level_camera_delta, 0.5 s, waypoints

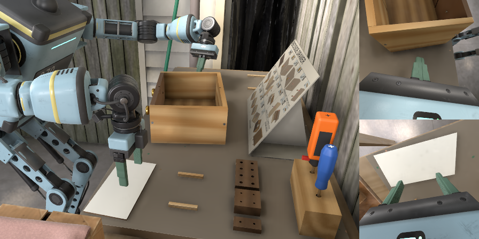R -124 468 624, 1 100 -1, 25 1 97, 84. L 80 422 1247, -26 79 -55, -90 0 43, 0. Base. Camera 551, 0 46 89, 100 0 0

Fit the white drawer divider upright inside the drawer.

R500513500500500500500 L500500500
